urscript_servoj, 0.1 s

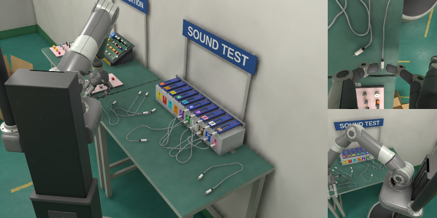R joints 16 62 28 91 -51 44 -104, 639 52 854, -2 2 -100, -57 82 3, 16, tips 0 -21 158, 30 124 157, 0 19 160, -30 125 157. Torso joints 889. Base. Camera -973 -443 1912, 82 7 -57, 9 -100 1
servoj([0.2727, 1.0874, 0.4844, 1.5880, -0.8940, 0.7699, -1.8219])
rq_move(228)
set_thumb([0.000, -0.021, 0.158])
set_index([0.030, 0.124, 0.157])
set_middle([0.000, 0.019, 0.160])
set_ring([-0.030, 0.125, 0.157])
set_torso([0.889])
set_base([0.000, 0.000, 0.0000])

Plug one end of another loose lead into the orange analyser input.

servoj([0.2677, 1.1042, 0.4802, 1.5799, -0.8981, 0.7567, -1.8194])
set_thumb([0.000, -0.020, 0.158])
set_index([0.030, 0.124, 0.158])
set_ring([-0.030, 0.124, 0.157])
set_base([0.000, 0.000, -0.0001])
